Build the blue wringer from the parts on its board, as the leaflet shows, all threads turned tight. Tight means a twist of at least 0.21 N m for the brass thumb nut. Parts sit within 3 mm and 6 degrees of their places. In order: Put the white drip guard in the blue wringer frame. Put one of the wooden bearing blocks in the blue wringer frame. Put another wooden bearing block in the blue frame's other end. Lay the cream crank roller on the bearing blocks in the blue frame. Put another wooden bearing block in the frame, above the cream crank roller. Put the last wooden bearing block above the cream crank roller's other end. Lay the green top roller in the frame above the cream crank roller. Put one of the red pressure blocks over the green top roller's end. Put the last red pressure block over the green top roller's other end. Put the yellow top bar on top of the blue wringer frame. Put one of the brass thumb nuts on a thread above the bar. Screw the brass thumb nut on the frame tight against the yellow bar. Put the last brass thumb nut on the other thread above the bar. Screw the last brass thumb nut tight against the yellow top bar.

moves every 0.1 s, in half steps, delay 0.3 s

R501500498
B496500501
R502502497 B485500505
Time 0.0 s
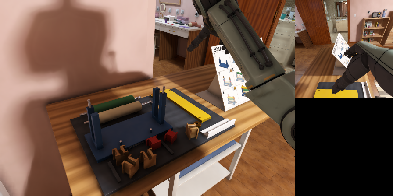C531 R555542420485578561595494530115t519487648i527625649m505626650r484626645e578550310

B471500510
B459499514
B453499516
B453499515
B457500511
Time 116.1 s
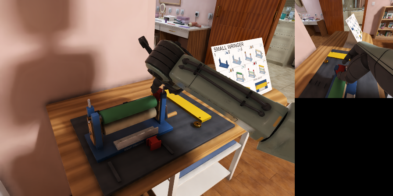C531 R513573395466578552585501553023t520526648i520583650m508554577r487551569e577547290

R501560412509504504500r500500503
R499572416508502506500m500500502
R496576419508502506500
R498574420509502504500
R497572424509502504500
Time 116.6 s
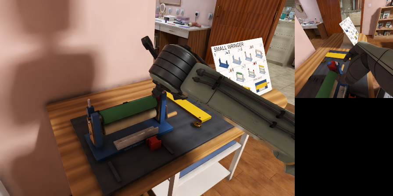C531 R514572378465574558586500552034t520519648i520593650m508553588r487548579e585549282

R496570433507502505500
R494566449505502503500
R492558467503502502500
R487546491
R489532509499500502500
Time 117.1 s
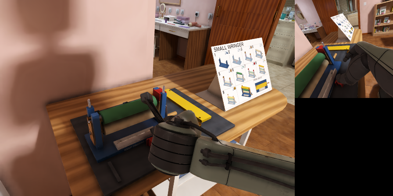C531 R513593357464566565587499549034t519519648i520593650m508552589r487549579e593550276

R496516509
R499504502500500500500
hold
hold
R495510507t500501500i500498500
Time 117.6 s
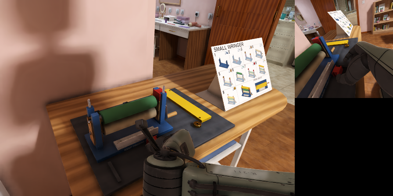C531 R510602356463565567588500548034t519519648i520593650m508552589r487549579e589549277

R488518516t500505500i500495500
R488522521
R488522521i500495500
R490518517494500498500t500503500i500495500
R494512513491500496500t500503500i500495500
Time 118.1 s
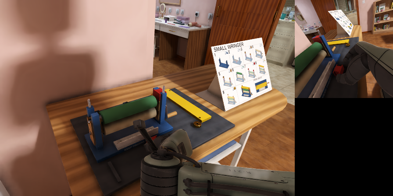C531 R508604358463565567588500548030t520522648i520590650m508552589r487549579e585549278

R495506507t500503500i500495500
R499504502t500503500i500495500
Rt500503500i501495500
R502502497502500501500t500504500i501495500
R502502497503500502500t500504500i501495500
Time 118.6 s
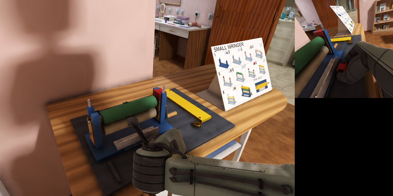C531 R506608363465568564588500548022t520526648i520584650m508552589r487549579e581548280

Rt500504500i500495500
R500500497503500502500t500504500i500495500
R501500496t500504500i500499500
R502502497503500500500t500501500i500497499
R502502497504500501500t500506499i501492498m500500498r500500498
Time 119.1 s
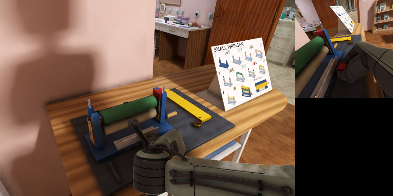C531 R506608363464567565588500548015t520531649i521577650m508552589r487549579e582548280

Rt500509498i501488497m500500496r500500496
hold
R501500498i501491498m500500496r500500496
Rm500500496r500500497
R502500497m500500496r500500497
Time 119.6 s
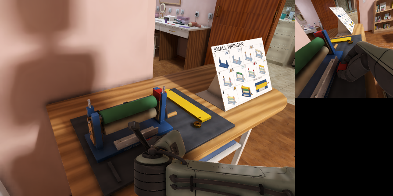C531 R506608362463565567588499548011t520533649i521574650m508552588r487549578e582548280

R508494489m500500496r500501497
R515488479
R523492467m500500496r500501497
R527500462499500502500
R521508471m500500497r500501497
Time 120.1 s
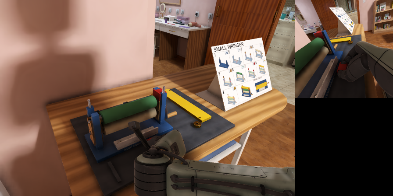C531 R507608362463565567588499548011t519533649i521574650m508553582r487549572e583549279

R512512484t501510498i501490497m500501498
Rt501508498i501492498m500501498r500501498
R501504496r500501499
hold
hold
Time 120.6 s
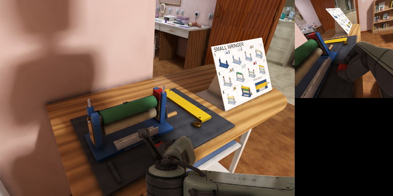C531 R512608355463565567588500548011t519533649i521574650m508553577r487551568e589549277

R501502498503498502500t501506499i501494498
Rt500502500i500498500
Rt500499500i500501500
R501500498498500499500
R502502497500502500500t500499500i500501500
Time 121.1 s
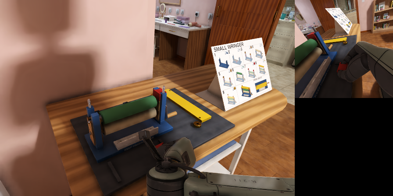C531 R512608355462564567587500549011t520533648i521574650m508554576r487551567e590550277

Rt500499500i500501500
Rt500497500i499503500
R501500498498500499500t500493500i499509499m500499503r500499504
R501500498500500500500t500488500i499512500m500500505r500499506
R501500498503500502500t500489500i499513500m500497507r500499506
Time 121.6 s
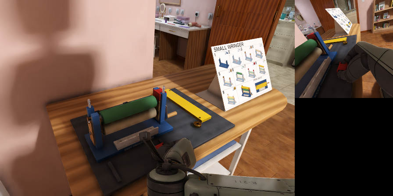C531 R512609354462564567588500548014t520531649i521576651m508554576r487551567e590550277

R501500498500498500500t500492500i500509500m500499509r500499507
R501496498t500497500i500505500m500500507r500499506
R506478502498500499500t500500501m500501506r500498505
R509462504497500498500t500501500r500499503
R509468504487496494500
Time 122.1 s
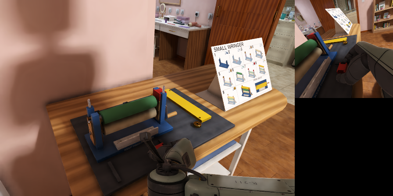C531 R512608355462564567587501549034t519518649i520591650m508551585r487550576e590550277

R507484505479494488500
R504492505473492486500
R499494504472490485500
R499496504470490484500
R502496504469490485500
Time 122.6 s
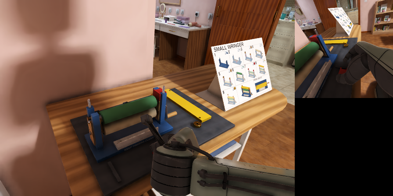C531 R514602356465574557586501552034t520519649i520592650m508552589r487548580e592550276

R504496505469486488500
R501496506470484491500
R503498507469484492500
R504498505467482494500
R504500505470480498500
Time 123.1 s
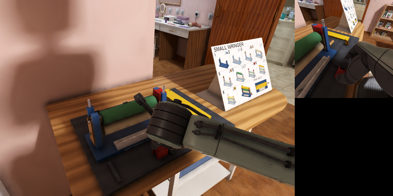C531 R514601356471591529579506561034t519519649i520592650m508552589r487548580e589549279

R503498507471480499500
R504500505472478502500
R504500505474476506500
R504500505475476507500
R504500505474476509500
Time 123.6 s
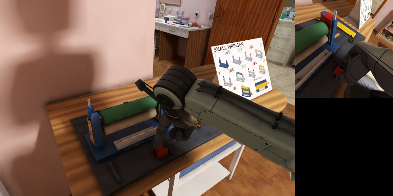C531 R514601357471596495568524570034t519519649i520592650m508552589r487548580e585549284

R505502503478476514500
R507502505481474516500
R507502505483474517500
R504502505484474518500
R505504503489474522500
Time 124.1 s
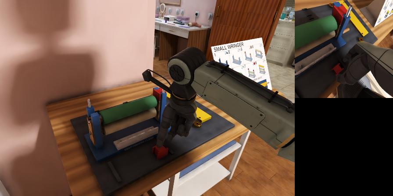C531 R515601358467588466547546575034t519519649i520592650m508552589r487548580e585548288

R506504502493476524500
R506502502496476527500
R504502501499476526500
R506502499503478527500
R506502499506478529500
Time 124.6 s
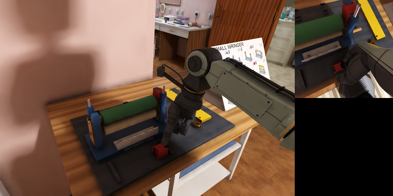C531 R516601358462577449520561577034t519519649i520592650m508552589r487548580e587548289

R507502500508480530500
R506502502509482529500
R506502499515484528500
R505502496518486527500
R505502496519486528500
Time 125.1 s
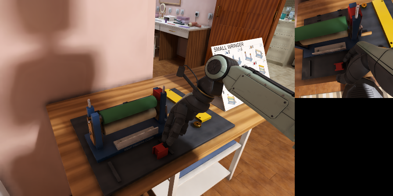C531 R516601359455568442486559579034t519519649i520592650m508552589r487548580e591549287

R506502499522488528500
R507502497524490525500
R507500497525492523500
R506502495527496521500
R505502496526498519500
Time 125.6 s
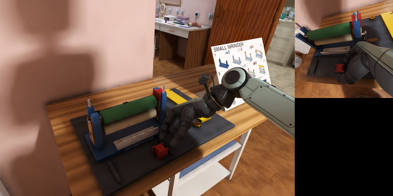C531 R517601359446564446461538584034t519519649i520592650m508552589r487548580e595550281

R505502496523498516500
R505502496518496516500
R506506499512498511500
R508508503508500506500
hold
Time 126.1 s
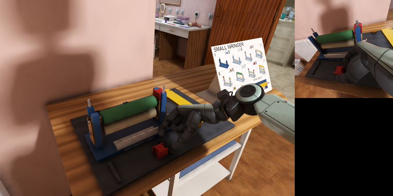C531 R518601360436565458452509587034t519519649i520592650m508552589r487548580e598550274

hold
hold
hold
R493510493500496500500t500502500i500498500
R484520488500492500500t500505500i500494500
R479524485500494500500
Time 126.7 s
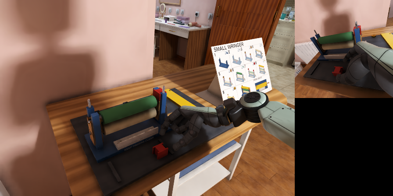C531 R518601360433564462451500587034t519519649i520592650m508552589r487548580e598550273

R479522485500496500500t500505500i500494500
R483518486502498497500t500504500i500494500
R488512489505498493500t500504500i500494500
R494506491t500504500i501493500
R498504496t500504500i501493500
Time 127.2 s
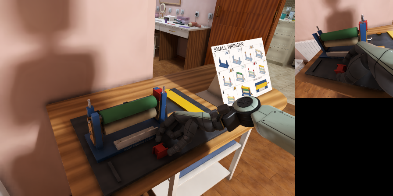C531 R513607357436565459447501585026t520524649i520586650m508552589r487548580e597550275

R500504497t500504500i501493500
R501502498499500502500t500504500i501494500
R502502497498500503500t500505500i500499500
R502502497499500504500t500507499i501492498r500500499
R503502500499500504500t501513496i502485495m500500497r500500496
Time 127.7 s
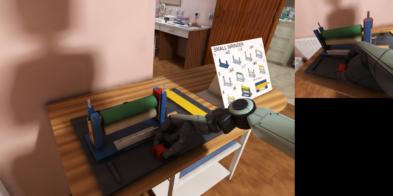C531 R512608356438567460446500584016t520529649i521577651m508552589r487548580e597550275

Rt501518495i503479493m500500496
Rr500500496
Rt501520495i503480494m500500496r500500497
Rm500500496r500500497
Rm500500496r500500497
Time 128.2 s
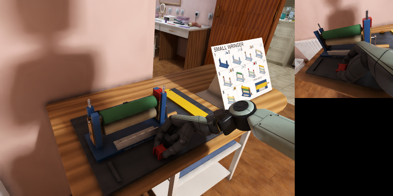C531 R512608356436564459446500584013t520531648i521575650m508552586r487549576e597550275

R501498498t502520495m500500496r500501497
R501484498
R502464497m500500496r500501497
R502442497
R496424499m500501497r500501497
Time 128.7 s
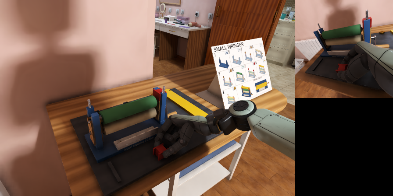C531 R512608356436564459446500584013t519531649i521574650m508552581r487549572e597550275

R470416504499500502500
R448418505499502502500
R440426504499508502500m500501499r500501499
R446438503500518500500
R457452499500528500500
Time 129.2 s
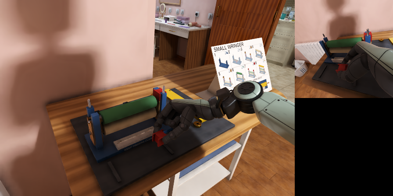C531 R509591357435564459446500584014t519531649i521574650m508553577r487550568e598550273

R465460495499536502500
R469464495499536502500
R471466496499534502500
R471468499499534502500
R470468498500534500500
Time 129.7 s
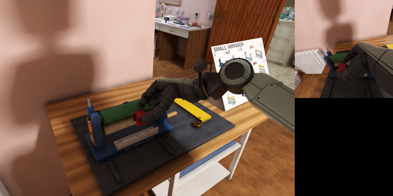C531 R495575358429565472464501593014t519531649i521574650m508554576r487551567e599550272

R471468496500532500500
R471466496500532500500
R470468498500534500500
R467466498500536500500
R464464499500538500500
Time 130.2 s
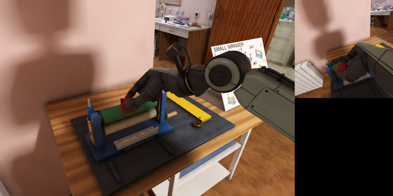C531 R486564359423564498498501600014t519531649i521574650m508554576r487551567e599550274

R462462498500538500500
R462462498499538502500
R462462498499538502500
R462462498498538499500
R462462498498538499500
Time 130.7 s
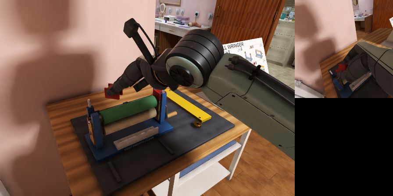C531 R476554360427564524533502594014t519531649i521574650m508554576r487551567e584549280

R461464499498538499500
R461464499498536499500t504520495
R462466498498536499500
R470480498498536499500
R478498497500534500500
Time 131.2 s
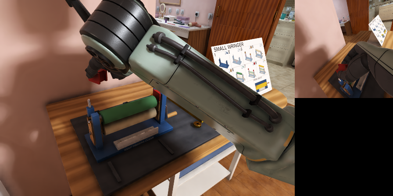C531 R466543361440564548564503576014t519531649i521574650m508554576r487551567e558542285

R490522497500526500500
R498540496500516500500
R502544497500508500500
R504536498
R504522498
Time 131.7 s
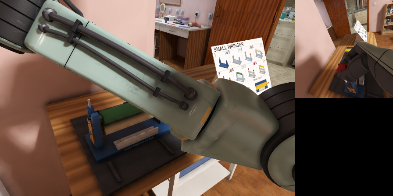C531 R460543362457564563584503554014t521531649i521574650m508554576r487551567e543533286

hold
hold
hold
R501504498
R501518498e481504513
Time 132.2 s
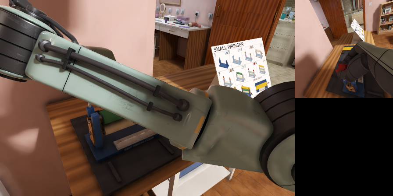C531 R460549362458564564585503552014t521531649i521574650m508554576r487551567e544534286

R502534497t501520495e481522513
R502546497e484530513
R501550498e484528513
R502544497e484528513
R502538497500500500500e484528513
R502538497e484528513
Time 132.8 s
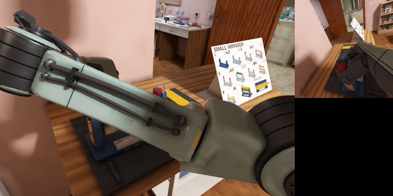C531 R460556362458564564585503552014t520531649i521574650m508554576r487551567e544540286

R501536498e484528513
R501528498e481528513
hold
hold
hold
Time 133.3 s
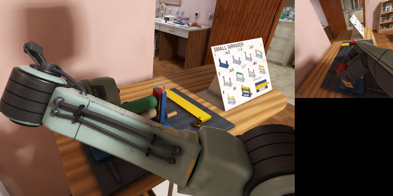C531 R460568362458564564585503552014t520531649i521574650m508554576r487551567e543551286

hold
hold
hold
R502502497
R502504497500500497500
R502508497
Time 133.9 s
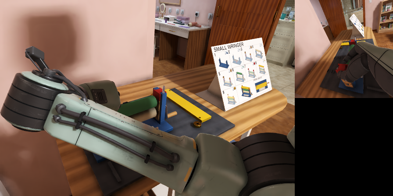C531 R460569362458564564585503552014t520531649i521574650m508554576r487551567e543553286

R501510498
R501512498
R504512498
R504512498
R502510497
